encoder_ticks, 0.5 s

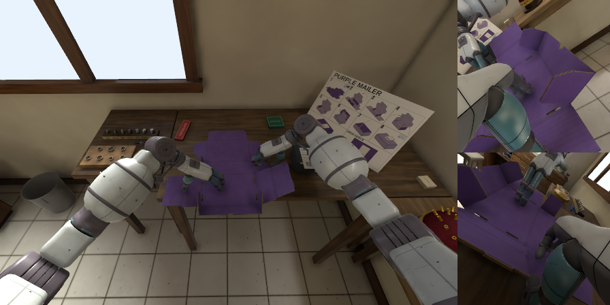R joints 44 29 -32 75 81 -80 -74, 680 -165 13, 0 11 -99, -2 99 11, 19, tips 25 31 133, 25 86 135, 8 54 93. L joints 33 33 -33 100 70 -77 -55, 562 105 21, 1 -2 -100, -3 100 -2, 119, tips 21 14 151, 30 -130 153, 6 -131 155. Torso joints 551. Base. Head 0 49. Camera 129 -1 729, 66 0 -75, 0 -100 0
2552,2378,1682,2906,2966,1133,1202,19,25,31,133,25,86,135,8,54,93,2420,2419,1669,3189,2840,1173,1422,119,21,14,151,30,-130,153,6,-131,155,551,0,0,2048,2047,2601

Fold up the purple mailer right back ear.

2559,2370,1680,2882,2965,1135,1184,19,25,31,133,25,86,135,8,54,93,2429,2419,1655,3184,2822,1159,1430,109,22,13,152,30,-130,153,7,-117,157,550,0,0,2048,2047,2601
